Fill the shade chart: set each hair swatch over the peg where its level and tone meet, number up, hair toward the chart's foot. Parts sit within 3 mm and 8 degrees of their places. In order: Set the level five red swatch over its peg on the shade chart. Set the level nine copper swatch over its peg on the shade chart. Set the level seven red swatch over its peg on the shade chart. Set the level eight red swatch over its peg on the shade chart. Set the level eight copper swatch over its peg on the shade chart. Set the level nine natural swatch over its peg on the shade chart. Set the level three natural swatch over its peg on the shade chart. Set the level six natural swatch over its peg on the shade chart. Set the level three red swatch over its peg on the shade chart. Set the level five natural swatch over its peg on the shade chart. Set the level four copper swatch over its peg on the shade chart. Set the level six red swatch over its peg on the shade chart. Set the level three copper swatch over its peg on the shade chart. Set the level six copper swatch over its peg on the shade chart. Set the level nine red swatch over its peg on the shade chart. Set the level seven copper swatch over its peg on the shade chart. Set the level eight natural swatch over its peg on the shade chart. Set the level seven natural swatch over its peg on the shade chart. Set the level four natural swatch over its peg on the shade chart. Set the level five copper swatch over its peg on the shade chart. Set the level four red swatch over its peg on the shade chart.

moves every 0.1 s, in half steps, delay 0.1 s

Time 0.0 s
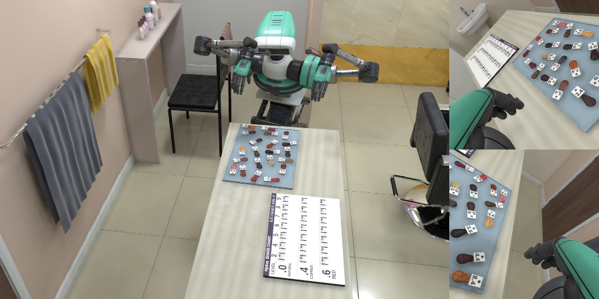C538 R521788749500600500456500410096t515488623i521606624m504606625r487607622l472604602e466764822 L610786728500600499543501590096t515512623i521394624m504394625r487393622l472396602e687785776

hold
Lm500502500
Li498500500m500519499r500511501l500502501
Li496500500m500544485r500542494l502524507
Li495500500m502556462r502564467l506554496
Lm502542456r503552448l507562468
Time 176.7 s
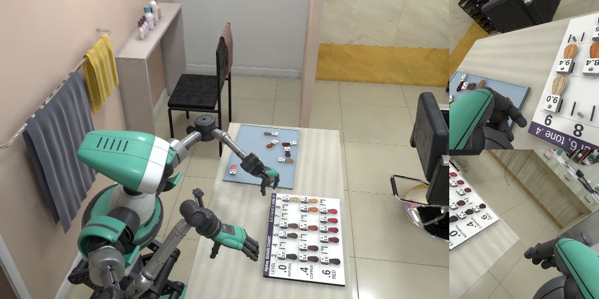C538 R503759457501600501599498510096t515488623i521606624m504606625r487607622l472604602e425767417 L541824596499600501422500437029t515484625i515423625m506457574r491460566l478461560e475782648

L442498567508538506500
L442498567508538506500
L440500569509536505500
L440500569508536504500
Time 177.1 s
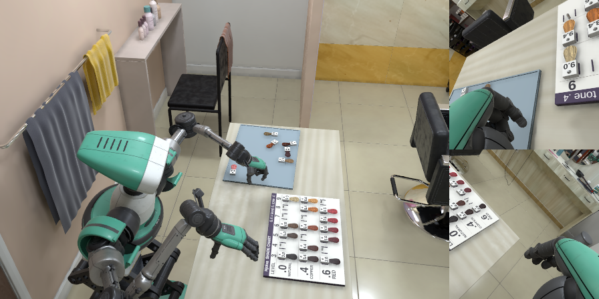C538 R503759457501600501599498510096t515488623i521606624m504606625r487607622l472604602e425767417 L529824611496599509408500461029t515484625i515423625m506457574r491460566l478461560e453785659

L439500567508536504500e374528509
L440500566510536502500
L443504563510536502500
L445510562508534501500
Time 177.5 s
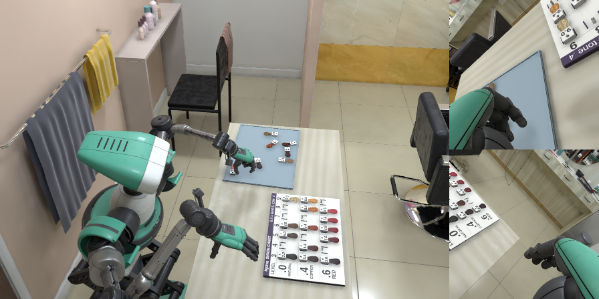C538 R503759457501600501599499510096t515488623i521606624m504606625r487607622l472604602e425767417 L516824627498598517401500488029t515484625i515423625m506457574r491460566l478461560e426791662

L451520554508530501500
L459526548506524500500e419516469
L470524536506518500500
L479518525503514500500
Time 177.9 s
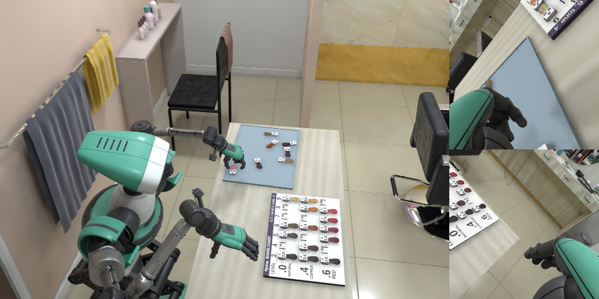C538 R503759457501600501599498510096t515488623i521606624m504606625r487607622l472604602e425767417 L506829638502597523400500508029t515484625i515423625m506457574r491460566l478461560e403794657

L488512513
L495506507500502500500
hold
hold
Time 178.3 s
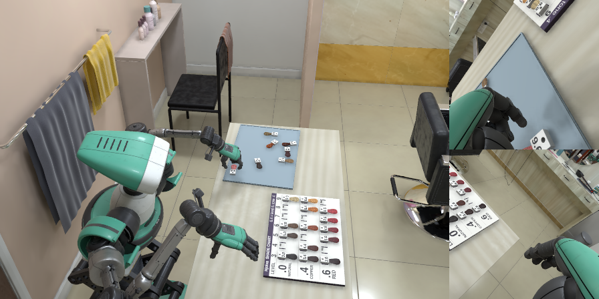C538 R503759457501600501599498510096t515488623i521606624m504606625r487607622l472604602e425767417 L504831641503597524401500513029t515484625i515423625m506457574r491460566l478461560e398795654

hold
L500512500500498500500t500494500i500505500
L500524500500496500500
L500524500
L500518500t500495500i500504500
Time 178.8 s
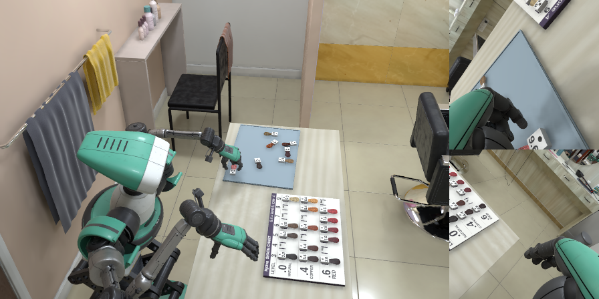C538 R503759457501600501599498510096t515488623i521606624m504606625r487607622l472604602e425767417 L504834641503597524401500512024t515480625i515427625m506457574r491460566l478461560e398794654

L500512500t500495500i500504500
L500508500t500495500i500504500
Lt500495500i500505500
L500502500t500495500
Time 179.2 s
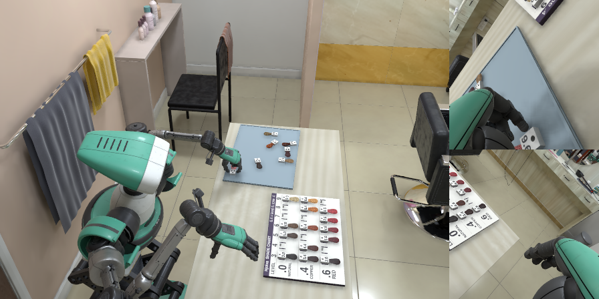C538 R503759457501600501599498510096t515488623i521606624m504606625r487607622l472604602e425767417 L504837641503597524401500512016t515475625i515431625m506457574r491460566l478461560e397794654

Lt500495500i500505500e502510499
Lt500499500i500501500
Lt500494498i500506498m500500499l500500499
Lt501489497i501511497m500500497r500500497l501500497
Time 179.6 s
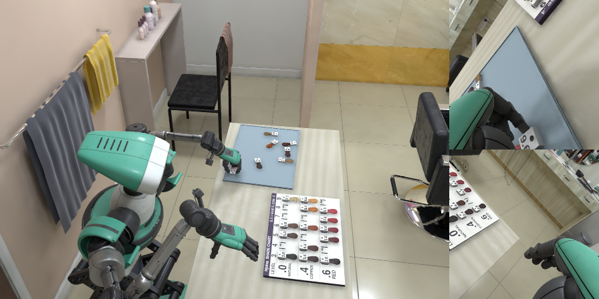C538 R503760457501600501599498510096t515488623i521606624m504606625r487607622l472604602e425767417 L504837641503597524401500512012t515472625i515433626m506457574r491460566l478461560e397795654

Lt501487496i502513496
Li502512497m500500497
Lt501487496i502512497m500500497r499500497l501500497
L500496500m500500497
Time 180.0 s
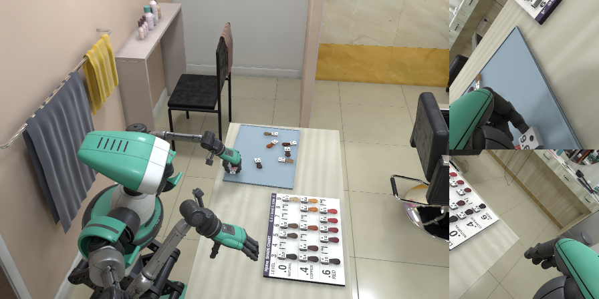C538 R503759457501600501599498510096t515488623i521606624m504606625r487607622l472604602e425767417 L504837641503597524401500512010t515471624i515435625m507457571r491460563l479461557e397795654

L500482500m500500497r500500497
L500462500t501488497i502513496m500500497r500499497l500500498
L500436500
L500422500m500500497r500499497l500499498e513498510
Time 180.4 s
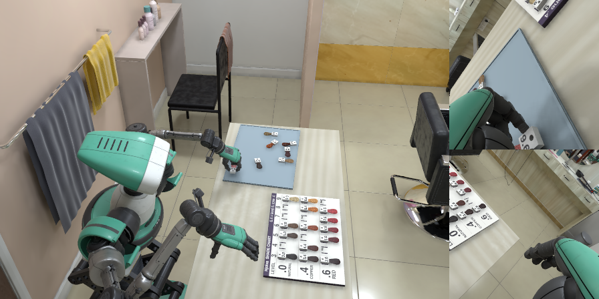C538 R503759457501600501599498510096t515488623i521606624m504606625r487607622l472604602e425767417 L504833641503597524401500512010t515470624i515434625m507457567r490460560l479461554e398795654

L500442500e512502508
L500472500e509500505
L498492501501500502500m500499498r499499499l500499499
L500496500
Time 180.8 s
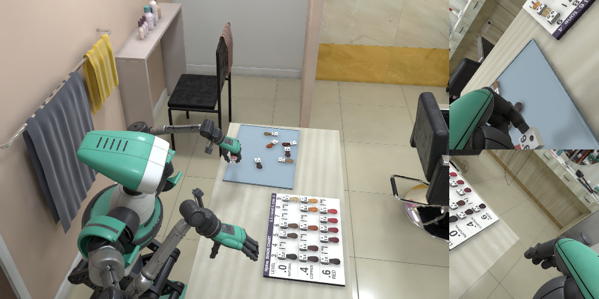C538 R503760457501600501599498510096t515488623i521606624m504606625r487607622l472604602e425767417 L504821641503597524401500512010t515471624i516435625m507457564r490459557l479460552e400795655

hold
Lr500499499l500499499
hold
B497503494
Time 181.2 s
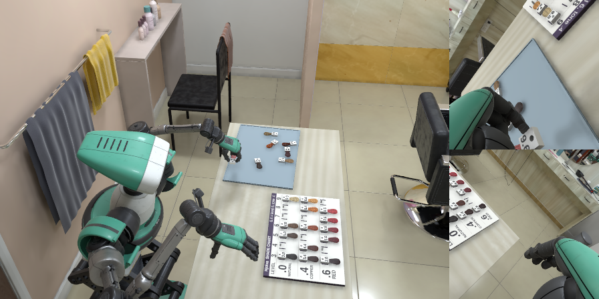C538 R503759457501600501599498510096t515488623i521606624m504606625r487607622l472604602e425767417 L504821641503597524401500512011t515471624i516435625m507456563r490458556l478459551e401794655

B493508484
B488514473
B483519463
B478524453
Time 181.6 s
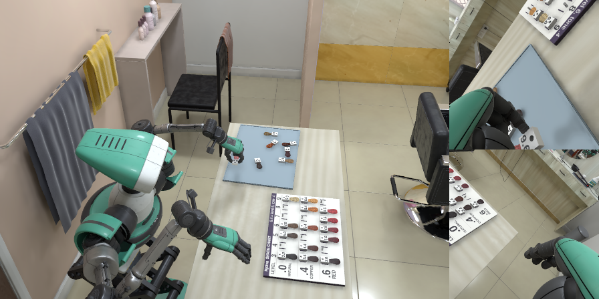C538 R495760455501600501600499504096t515488623i521606624m504606625r487607622l472604602e418767420 L508821639504597524402500518011t515471624i516435625m507456563r490457556l478458551e404794659

B475529445
B472533437
B470536431
B468538427
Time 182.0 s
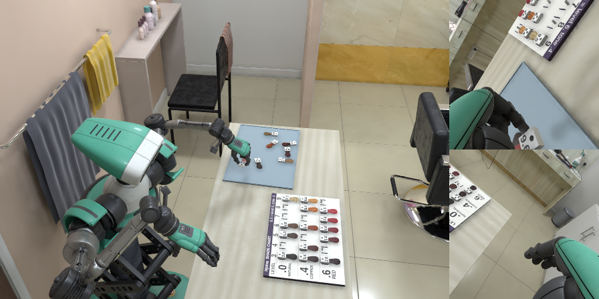C538 R472760456502600501599498487096t515488623i521606624m504606625r487607622l472604602e391767433 L517821635508597523406500534011t515471624i516435625m507456563r490457556l478458551e417794671

B467540424
B466541422
B466540423
B467539427
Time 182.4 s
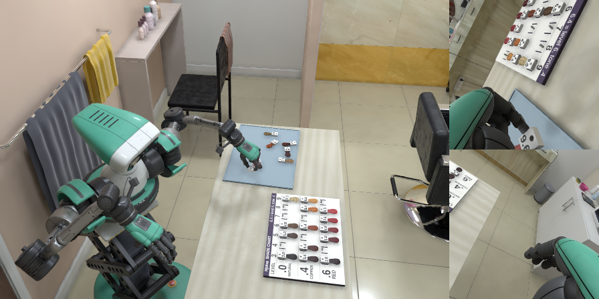C538 R442759462502600500593498464096t515488623i521606624m504606625r487607622l472604602e359767458 L527821626513597521417500555011t515471624i516435625m507456563r490457556l478458551e438794685

B470537431
B472533436
B475529443
B478525452
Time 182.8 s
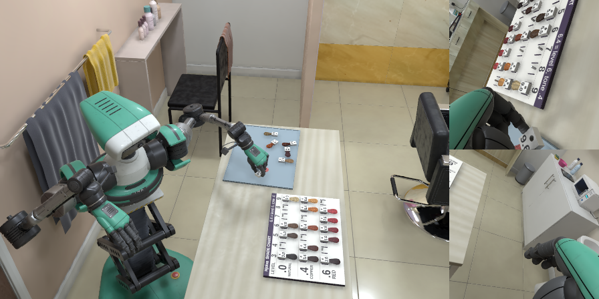C538 R418759474502600500584498446096t515488623i521606624m504606625r487607622l472604602e334767488 L534821617517597517429500571011t515471624i516435625m507456563r490457556l478458551e459794692

B483519462
B487514473
B492508484
hold
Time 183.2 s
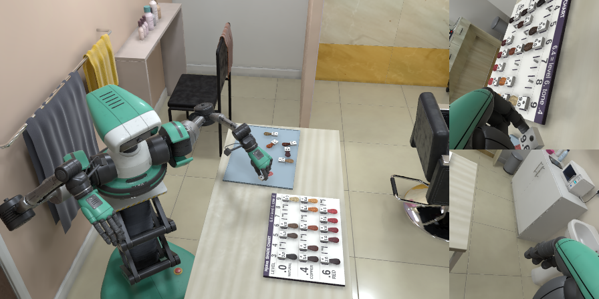C538 R407759482502600499578498438096t515488623i521606624m504606625r487607622l472604602e324767506 L537821612519597515437500578011t515471624i516435625m507456563r490457556l478458551e472794695

hold
hold
hold
hold
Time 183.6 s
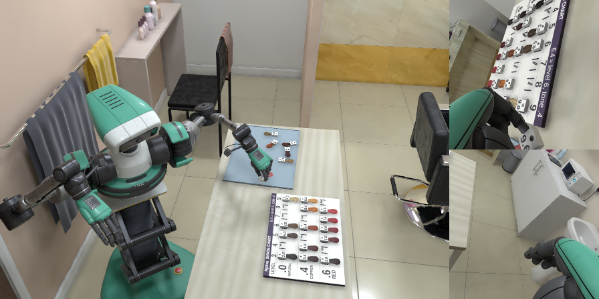C538 R406760481502600500578499437096t515488623i521606624m504606625r487607622l472604602e323767508 L537821611519597516438500578011t515471624i516435625m507456563r490457556l478458551e473794695

L519502495500508500500
L541506487500516500500
L563510478500524500500
L577510474499528498500
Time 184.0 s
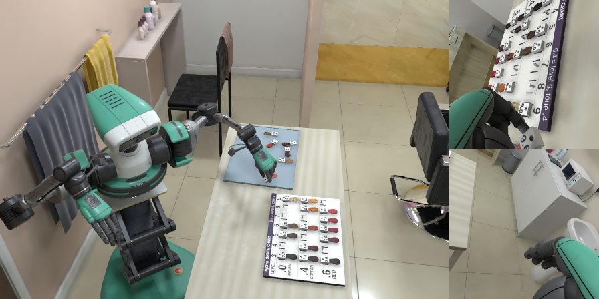C538 R406759482502600500578498437096t515488623i521606624m504606625r487607622l472604602e323767508 L543822609520597514444499583011t515471624i516435625m507456563r490457556l478458551e476794694

L586510472499532498500e564500467
L590510474499534498500e567502459
L593506471499536498500
L593502471499536498500
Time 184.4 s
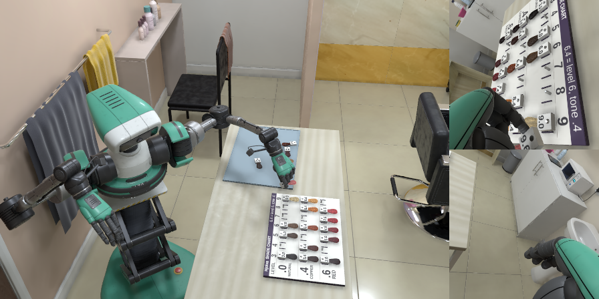C538 R406760482502600500578498437096t515488623i521606624m504606625r487607622l472604602e323767508 L562824603523597509466500594011t515471624i516435625m507456563r490457556l478458551e490793686

L592498470499536498500
L592500472499534498500
L589502472499532496500
L585506473499532496500
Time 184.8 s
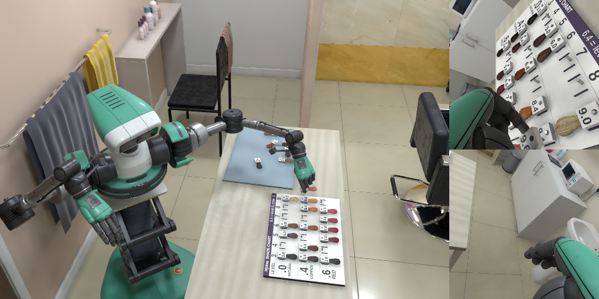C538 R406759481502600500578498437096t515488623i521606624m504606625r487607622l472604602e323767508 L582824596524597502492500600011t515471624i516435625m507456563r490457556l478458551e505790673

L573514478499528498500
L560520481499522498500
L544518487500516497500
L529514491500510497500
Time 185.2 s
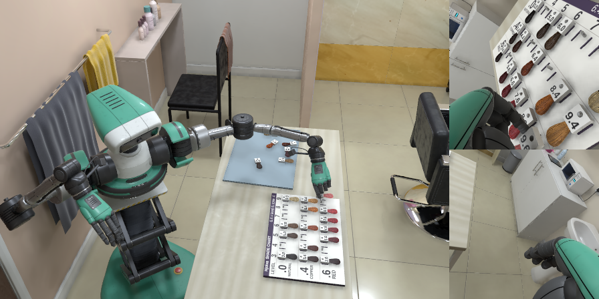C538 R406759481502600500578498437096t515488623i521606624m504606625r487607622l472604602e323767508 L596828591525597496511501599011t515471624i516435625m507456563r490457556l478458551e516785655

L517508496500506500500
L507504499
hold
L500500500500500497500
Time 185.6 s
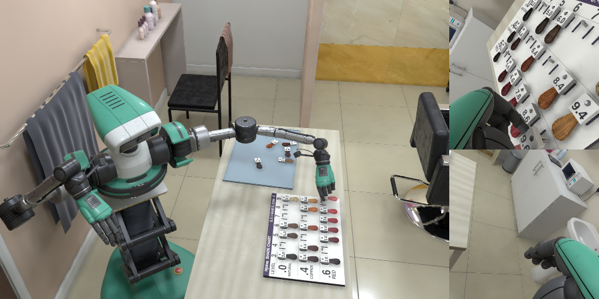C538 R406759481502600500578498437096t515488623i521606624m504606625r487607622l472604602e323767508 L600830590524597495515501599011t515471624i516435625m507456563r490457556l478458551e519784647

hold
hold
L500506503500498500500
L500512503500496500500
